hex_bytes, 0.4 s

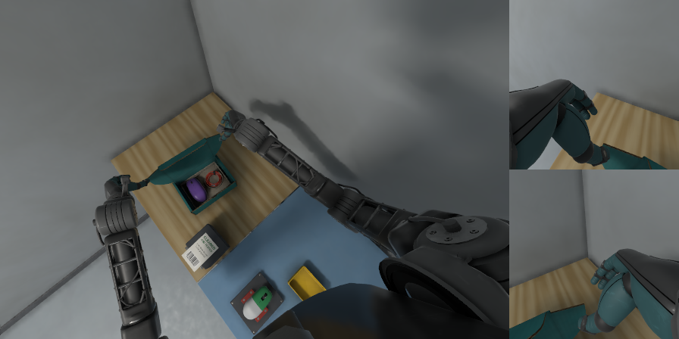R -115 620 398, -56 83 6, 11 1 99, 56, tips 15 11 124, 21 82 126, 4 82 125, -13 83 121. L -400 631 207, 14 80 59, 99 -7 -15, 56, tips 15 -11 124, 21 -82 125, 4 -83 126, -13 -83 122. Base. Camera 855, 0 93 36, 100 0 0

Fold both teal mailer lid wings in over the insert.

7CE8DB8648608828776B78008008008008008008008008008008008008008008008008008006BB800800800800800800800800800800800800800800800
